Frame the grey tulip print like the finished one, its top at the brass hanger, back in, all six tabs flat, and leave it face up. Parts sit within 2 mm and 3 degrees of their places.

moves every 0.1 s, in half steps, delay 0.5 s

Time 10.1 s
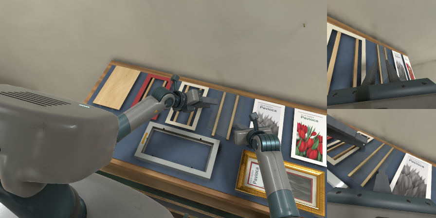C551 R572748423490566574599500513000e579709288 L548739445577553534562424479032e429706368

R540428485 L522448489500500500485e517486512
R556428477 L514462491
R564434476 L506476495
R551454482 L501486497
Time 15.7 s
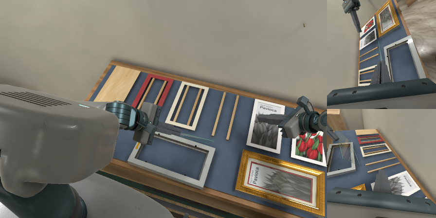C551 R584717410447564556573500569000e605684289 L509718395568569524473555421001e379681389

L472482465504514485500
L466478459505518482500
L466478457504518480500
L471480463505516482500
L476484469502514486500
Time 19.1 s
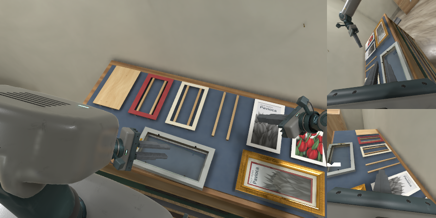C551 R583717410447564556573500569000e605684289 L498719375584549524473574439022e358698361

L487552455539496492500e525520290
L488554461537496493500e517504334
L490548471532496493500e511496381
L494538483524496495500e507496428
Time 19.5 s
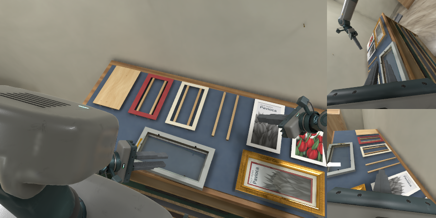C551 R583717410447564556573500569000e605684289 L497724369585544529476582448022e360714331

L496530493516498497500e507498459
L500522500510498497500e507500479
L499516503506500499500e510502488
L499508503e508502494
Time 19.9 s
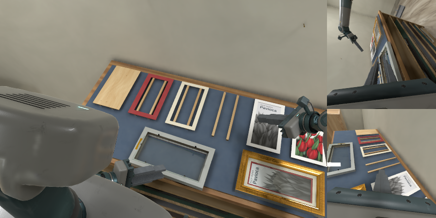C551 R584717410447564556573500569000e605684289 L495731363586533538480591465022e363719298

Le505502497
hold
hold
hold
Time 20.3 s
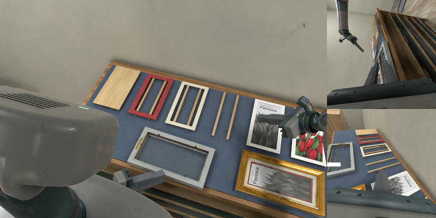C551 R584717410447564556573500569000e605684289 L495737361586528542482595473022e364719289

hold
L500500504
L503502512
L507506523e519510511
L509506531e528514511
L509508538e532516511
L509508540e533516513
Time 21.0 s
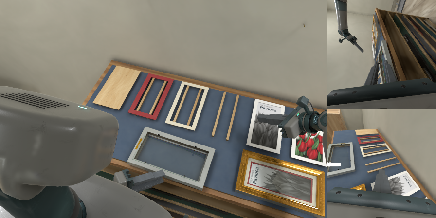C551 R584717410447564556573500569000e605684289 L495738362586528542482595474022e365719287

L509508542e537516516
L511508541500500500497e537514516
L508506534e528512515
L506502522e520508513
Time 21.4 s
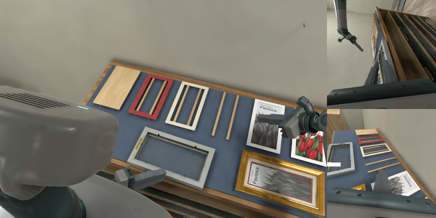C551 R583717410447564556573500569000e605684289 L496738365586528542482595474022e367720289

L502500513e511504508
Le504502505
hold
L497498499500498500495
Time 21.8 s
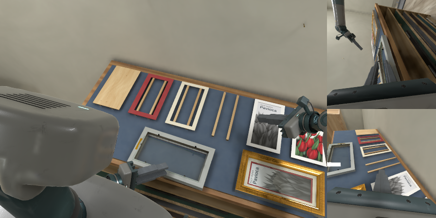C551 R584717410447564556573500569000e605684289 L498740371586528542482595474021e372722291

hold
L499496498
hold
hold
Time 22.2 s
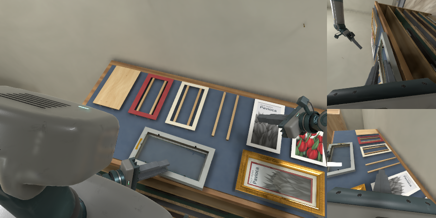C551 R584717410447564556573500569000e605684289 L499740374586528542482595474019e374723292

hold
L497498499500500500486
hold
hold
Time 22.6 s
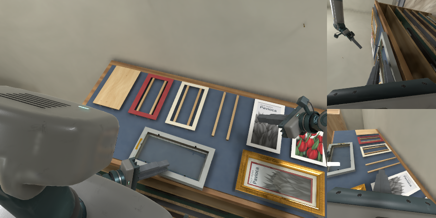C551 R584717410447564556573500569000e605684289 L499740374586528543482595474014e375723292

hold
hold
hold
hold
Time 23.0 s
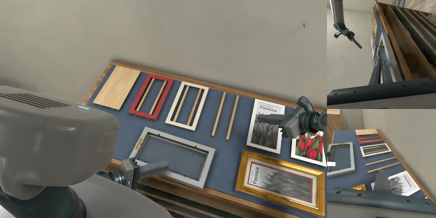C551 R584717410447564556573500569000e605684289 L499740374586528543482595474001e375723291

hold
L497500499
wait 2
L496496497497500499500
L496490497494500501500
L496478497487500502500
L497468499481500502500
L500454504475500503500
L503444510470500506500
L506436517463500507500
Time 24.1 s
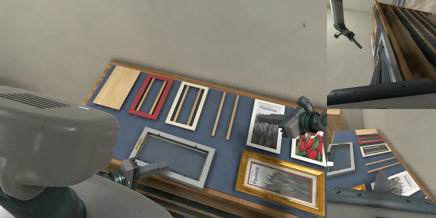C551 R584717410447564556573500569000e605684289 L499740374586528543482595475002e375723292

L506434522458500509500
L507436528455500508500
L509440531453500509500
L510446535453500509500
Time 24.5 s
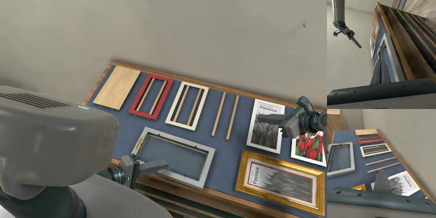C551 R584717410447564556573500569000e605684289 L499737374585533540480592466002e378724291

L511454537453500509500
L509462533460500509500
L507470528466500508500
L503478521474500506500
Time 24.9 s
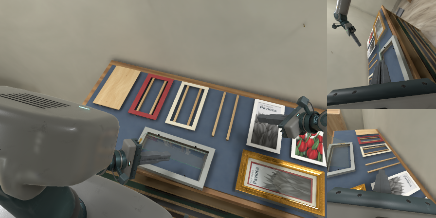C551 R584717410447564556573500568000e605684289 L500727377584545531476581447002e388727299

L501484515482500504500
L500490509
L500494504496500500500
hold
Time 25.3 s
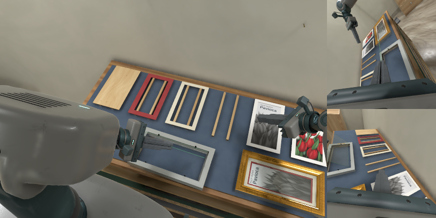C551 R584717410447564556573500569000e605684289 L502720383581556518472564428002e399728318

hold
hold
L499504503
L501512506
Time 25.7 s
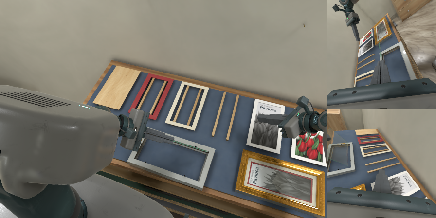C551 R584717410447564556573500569000e605684289 L503717386579561511470553421001e404727328

L502522508502502499500
L501530506e500502491
L500530504
L498528501
L497520499
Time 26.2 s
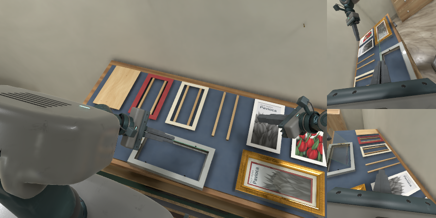C551 R584717410447564556573500569000e605684289 L503717387579561510470553421001e404726328

L497514499
L497508499
hold
hold
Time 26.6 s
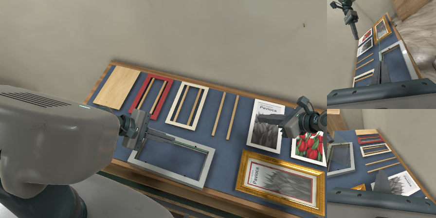C551 R584717410447564556573500569000e605684289 L504722388579560510469553421001e404727327

L499500498500500500525
hold
hold
hold
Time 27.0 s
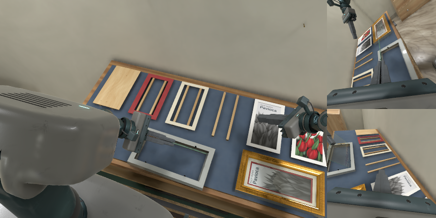C551 R584717410447564556573500569000e605684289 L504725388579560510469553421001e403727325

L497500499
L494504492
L492512484
L488522475
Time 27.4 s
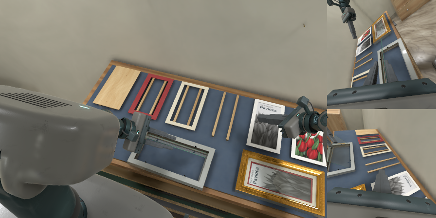C551 R584717410447564556573500569000e605684289 L504725388579561510469553421027e403727325

L486528471
L484536468
L486540467
L487542469e483504452
L489542472
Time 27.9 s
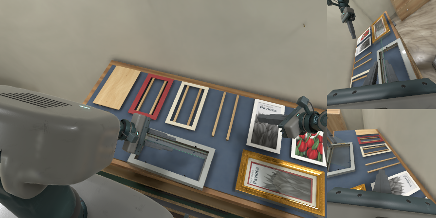C551 R584717410447564556573500569000e605684289 L503726387579561510469553421027e402727324

L488542475
L489540477
L489532477
L489520477
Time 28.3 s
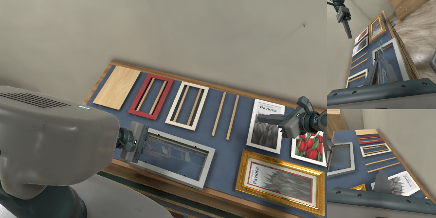C551 R584717410447564556573500569000e605684289 L501732382579561510469553421027e398728318

L489508477
L489500477
L491494478
L492490479
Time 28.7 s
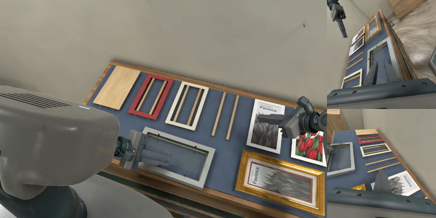C551 R584717410447564556573500569000e605684289 L500739378579560510469553421027e396728311

L493490486
hold
hold
hold
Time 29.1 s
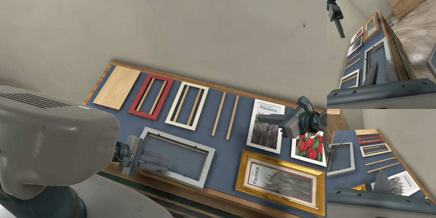C551 R584717410447564556573500569000e605684289 L498741375579560510469553421027e393728307

hold
R493498504499502503532 L499488503498498501473
R486500507498506505500 L500476509497496499500e519502511
R477502516494512510500 L501464520496494500500e527502518
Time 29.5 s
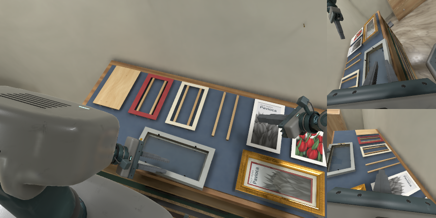C551 R584717410447564556573500569000e605684289 L498739372579560510469553421026e392728305

R466504526492518515500 L501458530495490498500e532502524
R457506534488524521500 L502460546490484498500e537502535
R447508541487528524500 L503466561486478498500e544502541
R440512545485532528500 L505472582482472495500e556502546
R437512549484534530500 L505476598478468495500e566500553
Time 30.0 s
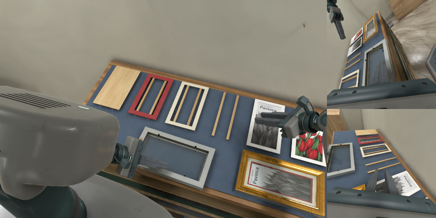C551 R583717411447564556573501568032e604685290 L498738373579561510470553421000e393728306

R435512549484536530500 L507478610476464496500e573496558
R436512551484536530500 L507482619475460494500e576492561
R434514552484534530500 L508486621475458494500e576488561
R434514552484534532500 L508492621475458494500e574486560
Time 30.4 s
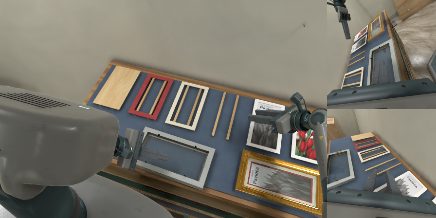C551 R577718415447562558580512559032e601687292 L498732379578561513476549416000e398729310

R434516552483534533500 L507498619475460494500e571484559
R432516553482536531500 L506506617475462494500e566480559
R431518554482536531500 L506514613478464495500e561480557
R431518554484536530500 L504522609478464495500e558478554
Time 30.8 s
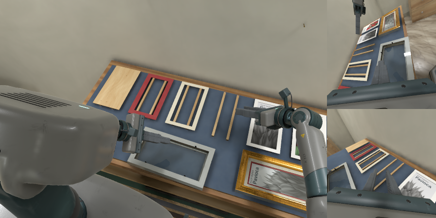C551 R568721423449559563586531541032e595692297 L500729395577561520493538408000e408728318

R431520554484536530500 L504528605479466497500e554476552
R432522553484534530500 L505532602480466496500e551474551
R438524550485534529500 L505536593480468496500e536476551
R444528545486532527500 L504538585483470497500e513478554
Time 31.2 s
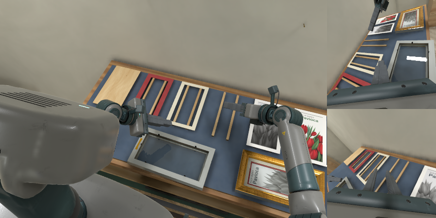C551 R558724432451556566585549522032e588697302 L501729414574562527514525404000e420726328

R455530535487528524500 L502538568485474496500e502482546
R465530524489522519500 L500536551488478497500
R477530516492516515500 L499532534490484498500
R483526511495512509500 L498526523493488499500
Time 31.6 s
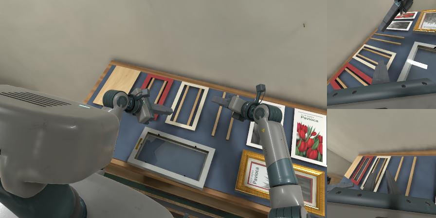C551 R547727440455555570577563501032e578701308 L503733431570564532532512406000e428722336

hold
R494508501499504503500 L498508505
hold
hold
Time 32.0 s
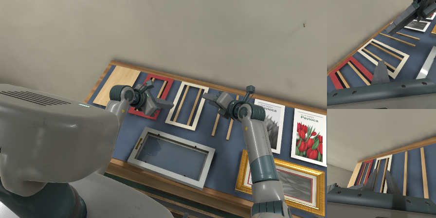C551 R540732447458554573567573484032e569705313 L504739444566566536546503411000e430720343

hold
hold
hold
hold
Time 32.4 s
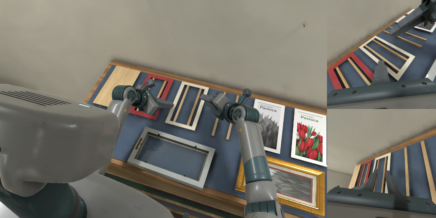C551 R538736449460554574562575479032e565706313 L503743447564567537550500414000e431719344

L501496497
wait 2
L499508498
L499518498
R500498500 L499526498
L499526498
L497522499
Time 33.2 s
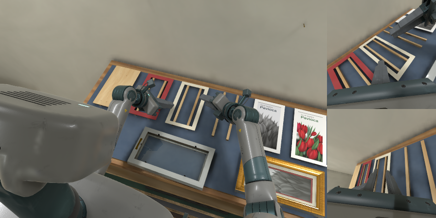C551 R538736448460554574562576479032e565707313 L504743447564567537551500414000e431719344

R497500499 L497518499
R489508501 L497512499
R479520503 L499506498
R466532508 L499502498
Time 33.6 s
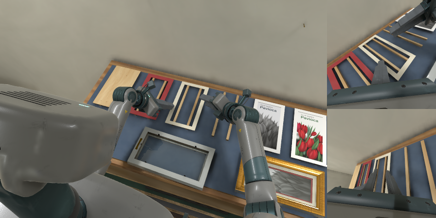C551 R538736448460554574562576479032e565707313 L504745446564567537550500414000e431719344

R459538511
R455532513
R457518512 L497498499
R463490511 L494484501
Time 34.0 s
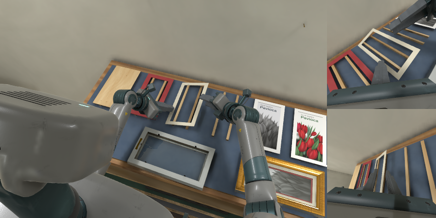C551 R538736449460553574562576479032e565707314 L504748447564567537550500414000e430719343

R467464509500500500497 L486466503e503496510
R470450508 L470444508e495494518
R474450506 L457430512e487494524
R481464502500500500485 L440428518e473492531
